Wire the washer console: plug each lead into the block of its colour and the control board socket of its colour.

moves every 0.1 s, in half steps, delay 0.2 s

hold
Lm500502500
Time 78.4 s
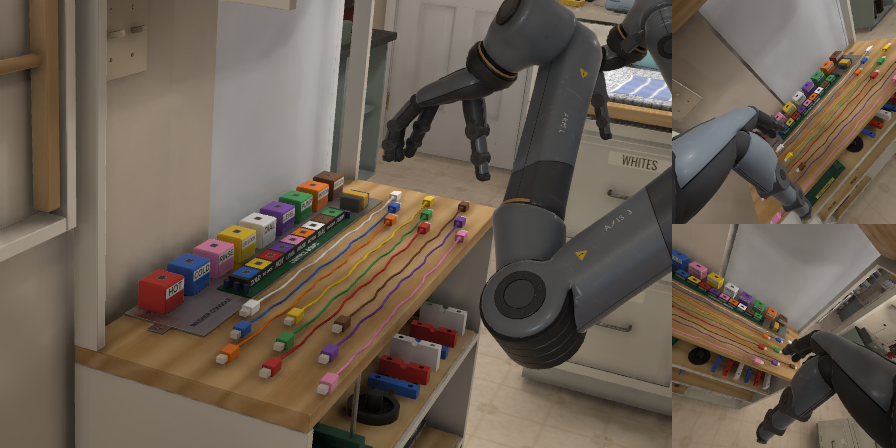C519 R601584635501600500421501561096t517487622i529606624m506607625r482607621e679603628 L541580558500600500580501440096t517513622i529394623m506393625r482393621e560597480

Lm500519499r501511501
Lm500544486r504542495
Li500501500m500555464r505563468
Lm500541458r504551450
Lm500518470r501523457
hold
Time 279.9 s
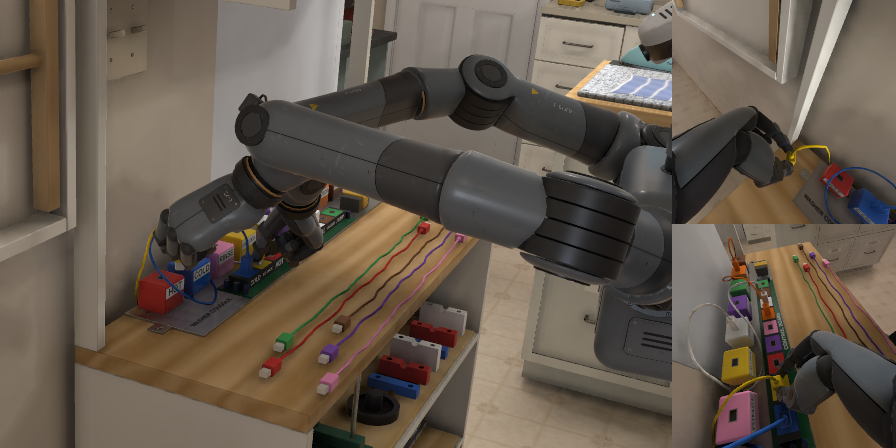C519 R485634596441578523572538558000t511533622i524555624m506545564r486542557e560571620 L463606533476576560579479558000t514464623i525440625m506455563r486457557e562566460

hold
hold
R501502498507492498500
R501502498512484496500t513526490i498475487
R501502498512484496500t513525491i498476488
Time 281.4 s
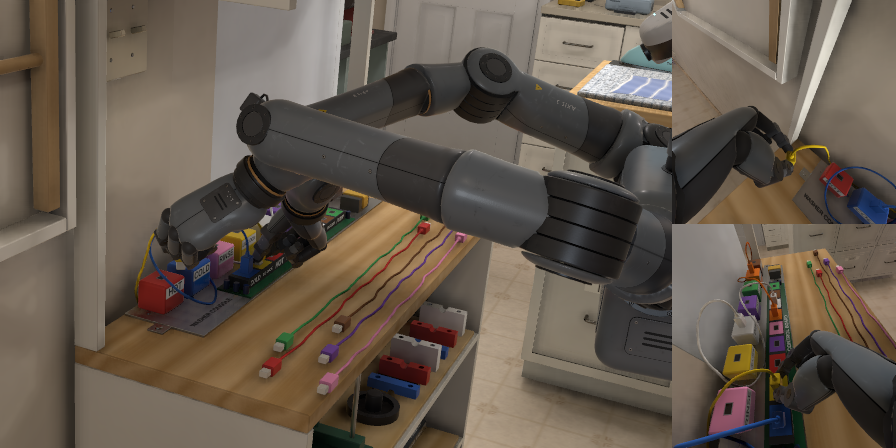C519 R486634596439577520565534568002t514532623i524556625m506545564r486542557e561569620 L464606533476576560579479558000t514464623i525440625m506455563r486457557e562566460

R492516497
R493516502496500499500
R494516504491500501500
R495512502496500501500t507522492i498477489
R496508501501500498500
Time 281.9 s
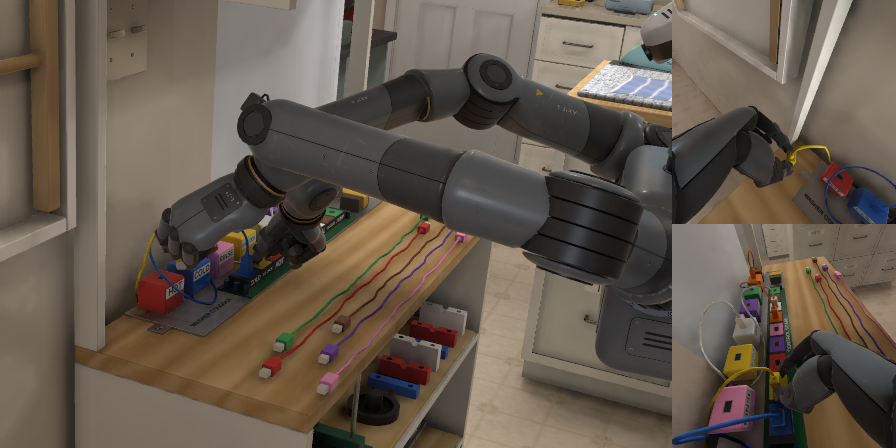C519 R486635595440577523566530569002t515532623i524556625m506545564r486542557e561570619 L464606533476576560579479558000t514464623i525440625m506455563r486457557e562566460

hold
hold
hold
R499504497505500498500t507521493i498478490
R499498496508500494500t507520494i499480491
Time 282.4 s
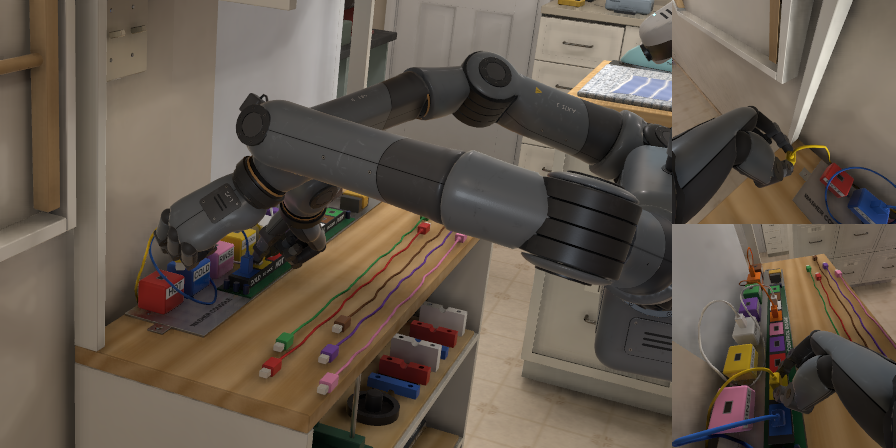C519 R486635595440577523565531569002t515532623i524556625m506545564r486542557e561570618 L463606533476576560579479558000t514464623i525440625m506455563r486457557e562566460

R499498496508500496500t506519494i498481491
Rt506518494
Rt506517495i498482492
hold
Rt505513497i499486495
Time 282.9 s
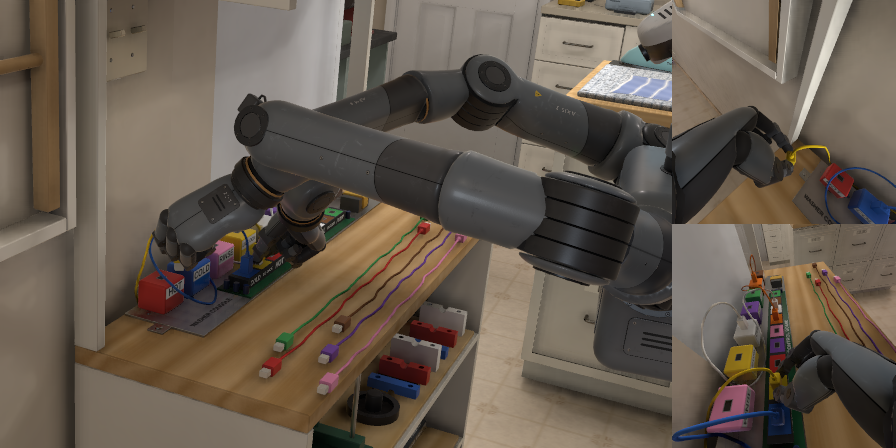C519 R486634595442577526566526571002t515532623i524557625m506545564r486542557e560570616 L463606533476576560579479558000t514464623i525440625m506455563r486457557e562566460

Rt502504499i500495498
Rt500499500i500501500
Ri500501500
Rt500498500i500501500
Rt500498500i500501500
Rt501495500i501506499m500500502r500499501
Rt502497500i501507499m500499505r500499505
Rt502499500i501505499m500500506r500498506
